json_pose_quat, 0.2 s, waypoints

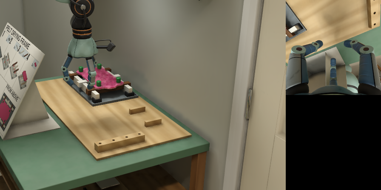R 514 -148 162, 1 -1 -100, -83 -56 0, 64, tips 0 -40 147, 35 20 147, -35 20 147. Base. Camera -61 -1477 732, 47 79 -39, 86 -51 3
{"arm": {"position": [0.514, -0.148, 0.162], "rotation": [0.002, 0.883, -0.470, 0.005], "gripper": 0.064, "thumb": [0.000, -0.040, 0.147], "index": [0.035, 0.020, 0.147], "middle": [-0.035, 0.020, 0.147]}, "base": [0.000, 0.000, 0.000]}

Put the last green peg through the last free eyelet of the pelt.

{"done": true}
